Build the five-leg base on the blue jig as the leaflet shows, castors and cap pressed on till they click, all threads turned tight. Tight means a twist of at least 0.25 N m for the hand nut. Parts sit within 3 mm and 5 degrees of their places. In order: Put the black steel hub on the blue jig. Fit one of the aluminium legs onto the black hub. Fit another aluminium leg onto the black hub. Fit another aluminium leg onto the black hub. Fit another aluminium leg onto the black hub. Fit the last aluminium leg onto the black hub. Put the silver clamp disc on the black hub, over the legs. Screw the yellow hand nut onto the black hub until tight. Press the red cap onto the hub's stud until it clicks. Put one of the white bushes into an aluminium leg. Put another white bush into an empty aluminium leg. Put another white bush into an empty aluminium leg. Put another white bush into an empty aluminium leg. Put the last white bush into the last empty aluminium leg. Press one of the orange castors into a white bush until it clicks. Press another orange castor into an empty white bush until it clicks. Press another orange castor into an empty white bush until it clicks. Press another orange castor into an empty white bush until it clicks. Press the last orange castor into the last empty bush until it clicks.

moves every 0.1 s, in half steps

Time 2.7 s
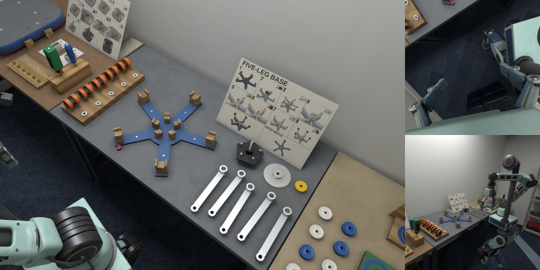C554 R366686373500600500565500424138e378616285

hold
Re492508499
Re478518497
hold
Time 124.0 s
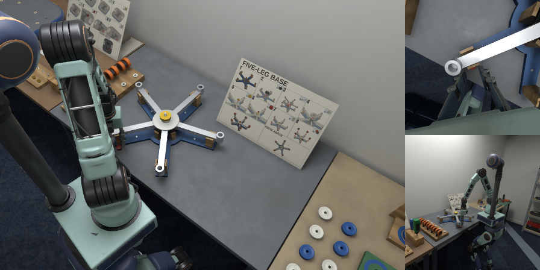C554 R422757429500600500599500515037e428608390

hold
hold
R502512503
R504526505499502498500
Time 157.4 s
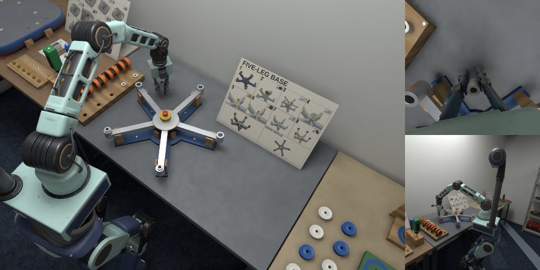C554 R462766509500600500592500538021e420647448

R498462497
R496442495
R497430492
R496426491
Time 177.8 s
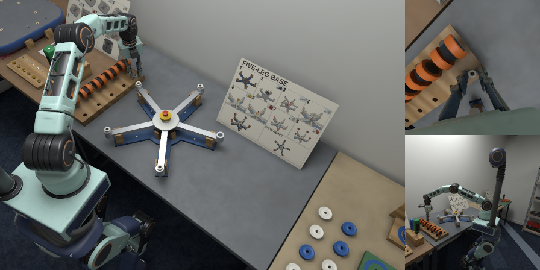C554 R428759531500600500587500550027e404653454

hold
R500502500
hold
hold
hold
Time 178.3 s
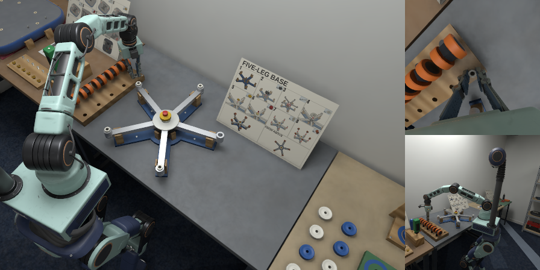C554 R428759531500600500587500550020e404653454

R500482500
R500458500
R502428499
R510414493
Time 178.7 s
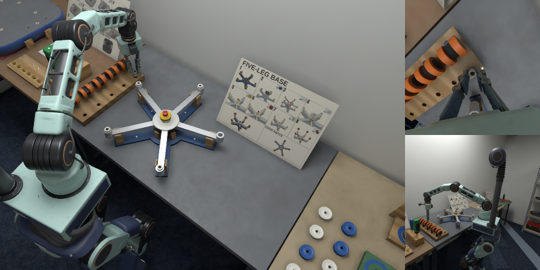C554 R428750531500600501587499550020e404648452

R534426469498500501500
R564448442
R583464424
R590474417e529442458
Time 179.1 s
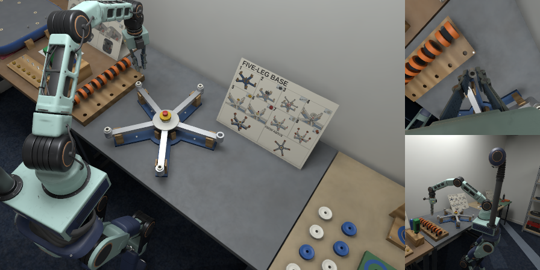C554 R440738520500600501587500550020e409635444

R593484411e530452460
R593492411
R593496414
R593496414
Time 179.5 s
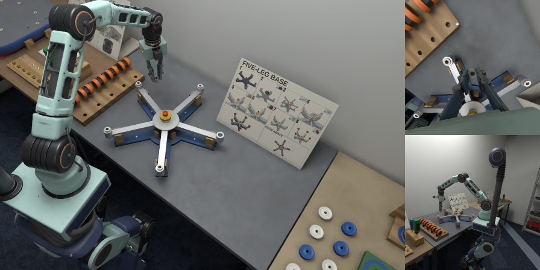C554 R460735500499600501587500550020e416625434

R593498414
R593498414
R593498414
R592498413e537490472
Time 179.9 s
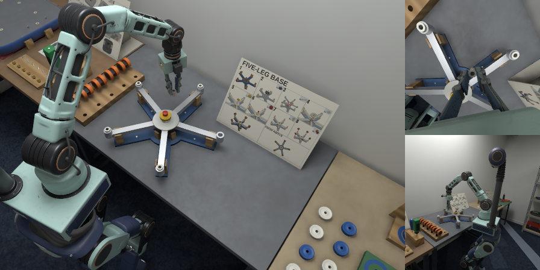C554 R480735480499600500587501550020e426621426

R593498414
R595498413
R596498412499500498500
R593496414
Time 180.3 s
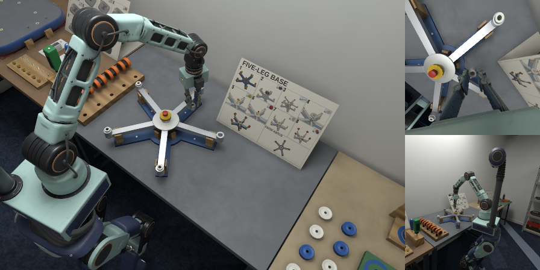C554 R498734463499600500587501550020e436620420

R593498414
R593498414
R588500418e547518476
R577504429e541520481
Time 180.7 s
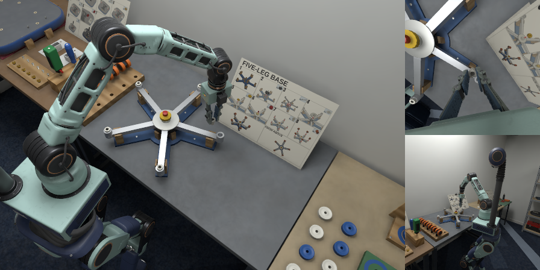C554 R520734442499600500587501550020e447623413

R549514452
R521524479
R505518496
hold
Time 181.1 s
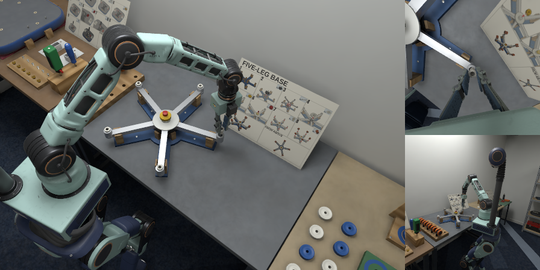C554 R526738435499600500587501550020e452627412

R500500500
hold
hold
R498502497
R496506495
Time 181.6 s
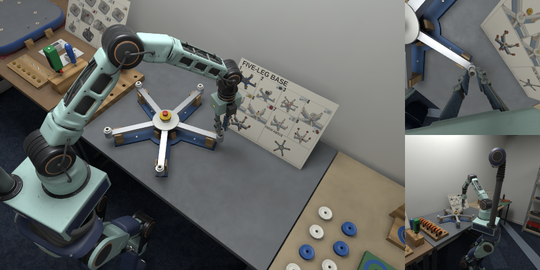C554 R526738435500600500587500550020e452626412

R498510497
R499516498
R499524498
R500528500
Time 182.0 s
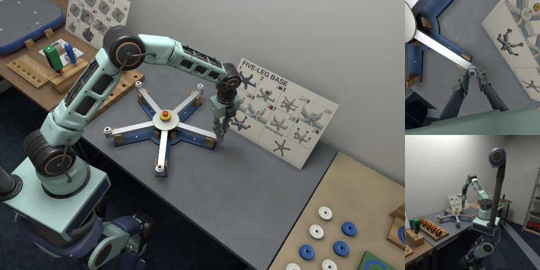C554 R526742434499600500587501550020e453627412

R502522499
R502512499
hold
R500504500
hold
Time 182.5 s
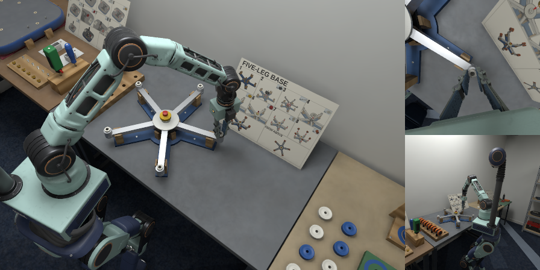C554 R526744434500600500587500550020e454629413

hold
R500500500
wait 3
R500500500500500500514
hold
hold
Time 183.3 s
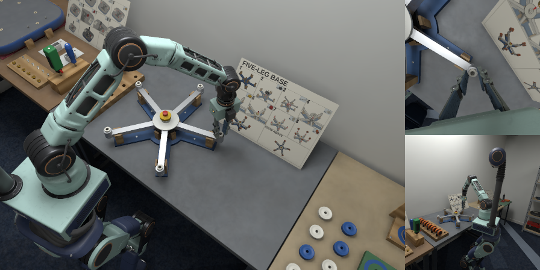C554 R526744434500600500587500550033e454628413

hold
hold
hold
R497482502500502500500
R492466509500506500526
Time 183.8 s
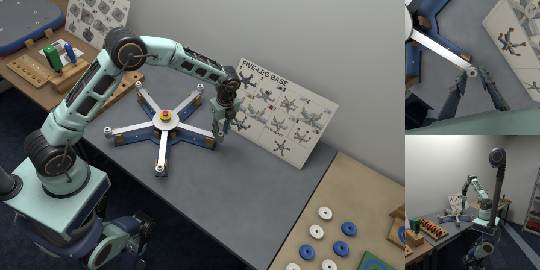C554 R526743435500600500587500549035e453628412

R469466529500520500500
R446480551500536500500
R423488571498550501500
R412492579498560501500
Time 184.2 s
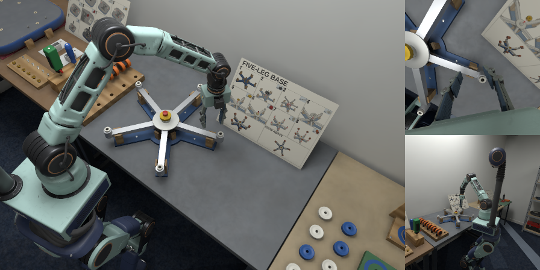C554 R517738443500600500595500531061e444623417

R409496585498562501500
R409496585498562501500e431496545
R405496587498564501500e428502544
R406496584498562501500e432504539
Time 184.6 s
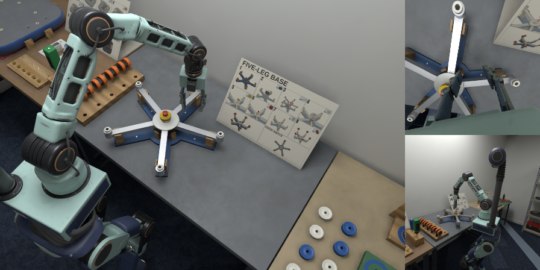C554 R498736462500600499599500484061e429622426

R407496583498562501500e435508537
R409494585500562503500e438512534
R407496586501564502500
R409496585500562500500
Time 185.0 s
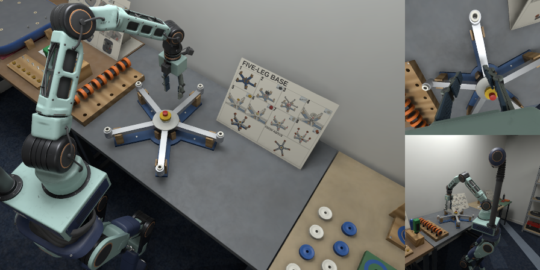C554 R477735481499600499580500440061e415625434

R409494585498562501500
R405494587500564503500
R409496585500562503500
R407496586501564502500
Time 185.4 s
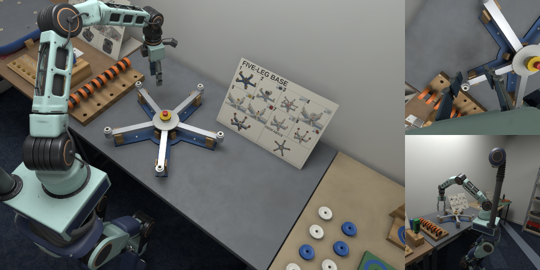C554 R455734502498600499538500408061e403631441

R409498585501562502500e449540529
R407498583501562502500e451548532
R407502586501564502500
R407506586501564502500
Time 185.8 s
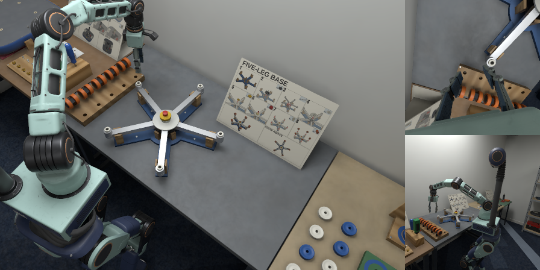C554 R435733521497600500492500400061e393641448

R410508586501562502500
R410510583501562502500
R423510574501554502500
R439512559502542503500
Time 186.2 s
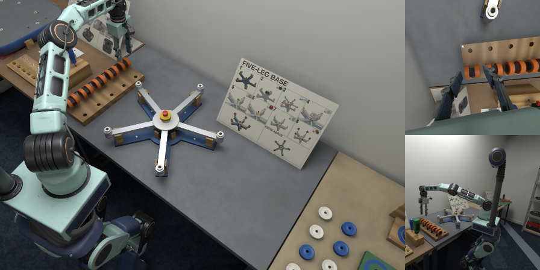C554 R416735539498600501450500414061e391657455

R467520535502526503500
R487526515501512502500
R499518506
hold
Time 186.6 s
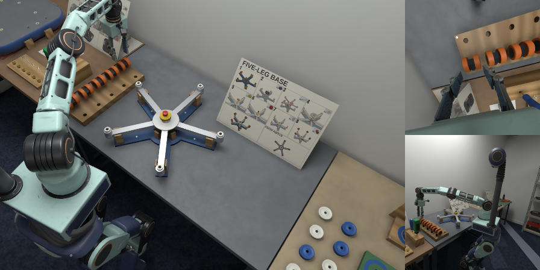C554 R411740544497600501439500421061e393665457

R503500500503500500500
hold
hold
R497512500
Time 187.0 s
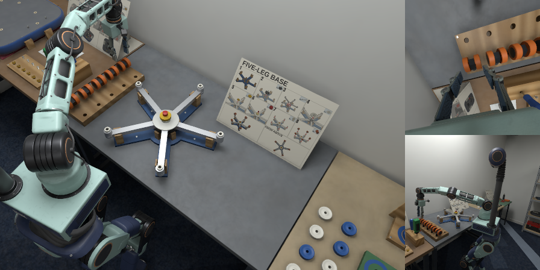C554 R411740544497600503439500421061e392663457

R495526496500498500500
R495536496
R497536500
R500532500
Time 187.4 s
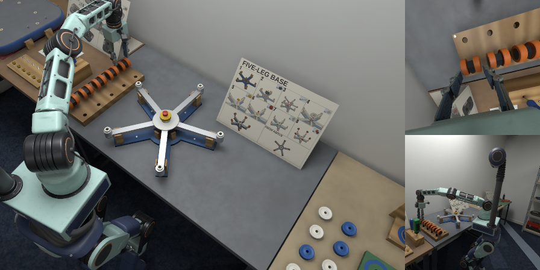C554 R410747544497600503440500420061e391665457

R500524500
R500512500
hold
hold
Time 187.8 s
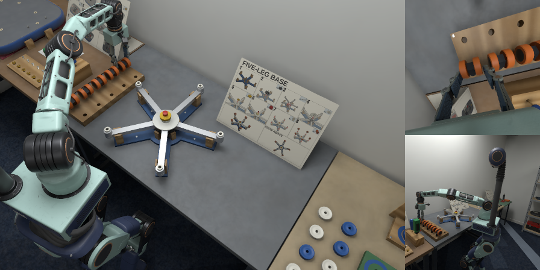C554 R410750544497600503440500420061e390667458

R500498500500500500460
R500498500500500500460
R501500502500500500460
R500500500500500500490
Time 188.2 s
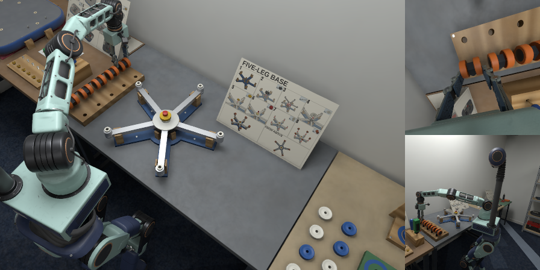C554 R410750544497600503440500420053e391667458

R500500500500500500490
R500500500500500500490
hold
hold
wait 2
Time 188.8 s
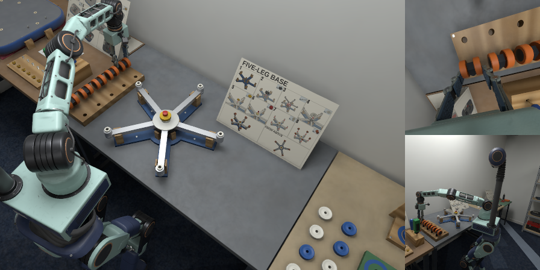C554 R410750544497600503440500420052e391667458

R500480500
R500454500
R500426500
R506416498500498500500
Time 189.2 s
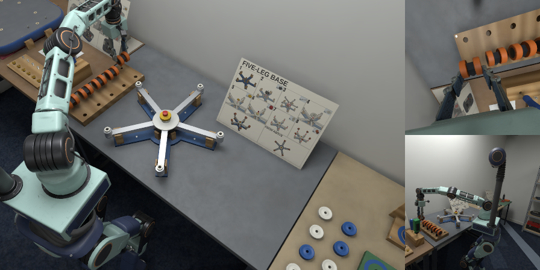C554 R410738544497600503440500420052e391663457

R535426486499484498500
R567448472499470498500e518462491
R595470460498458501500e524464489
R610482454497448500500e538466487
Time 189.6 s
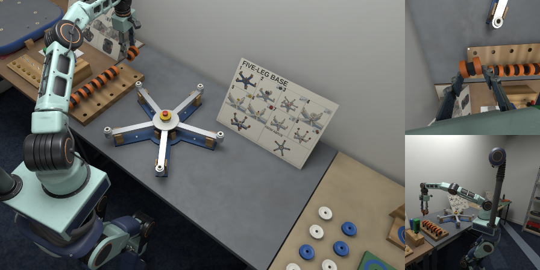C554 R426728537497600502462500407052e395654454

R618488450499446498500e546468488
R618488450500446497500
R621486451500444497500
R616486452499444498500
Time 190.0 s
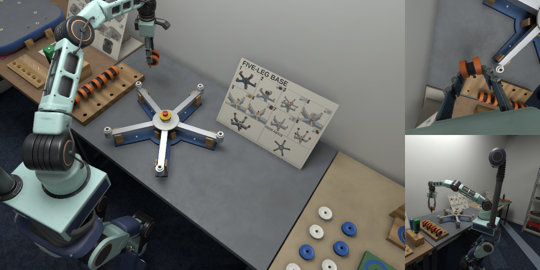C554 R452725526497600500503500400052e406647451

R618488450499444498500
R618488450500446497500
R619488452500446497500
R618486453500446497500e566508485
